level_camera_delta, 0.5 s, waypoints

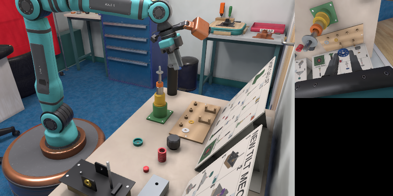R 117 372 919, 31 93 -18, 51 0 86, 29. Camera 606, -2 50 87, 100 3 0

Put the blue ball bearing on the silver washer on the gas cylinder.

R428457475500516500473
